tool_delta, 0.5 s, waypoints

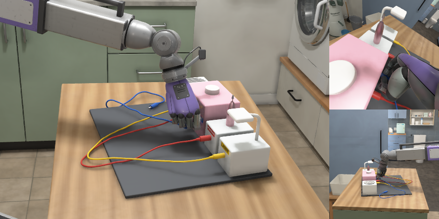R 97 632 1187, 16 94 29, 27 24 -93, 0, tips 17 38 105, 19 57 104, 7 32 70, -8 29 64, -17 31 57. Base. Camera 675, 2 44 90, 100 -4 0

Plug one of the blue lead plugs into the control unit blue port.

R505500501499500500500t505521483i504483488m500500500r500499498l501500501 B500500500
